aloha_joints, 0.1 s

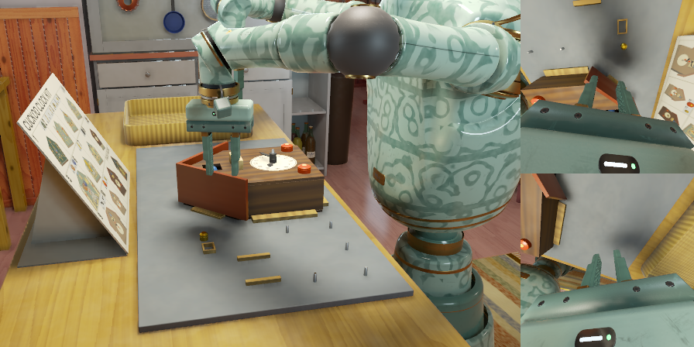R joints 111 57 -93 118 -119 115 -14, 430 -249 174, 0 -1 -100, 60 -80 1, 23. L joints 112 27 -105 93 131 -97 -15, 513 116 128, -1 0 -100, 95 -31 -1, 34. Torso joints 296. Base. Camera 641 1027 475, -20 -91 -36, -98 21 -1
[1.952, 0.473, -1.826, 1.620, 2.290, -1.697, -0.267, 0.31, 1.945, 0.989, -1.617, 2.060, -2.071, 2.008, -0.243, 0.21, 0.296, 0.000, 0.000, 0.000]

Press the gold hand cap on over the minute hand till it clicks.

[1.900, 0.508, -1.825, 1.508, 2.250, -1.699, -0.351, 0.31, 1.945, 0.988, -1.617, 2.059, -2.071, 2.009, -0.243, 0.21, 0.296, 0.000, 0.000, 0.000]
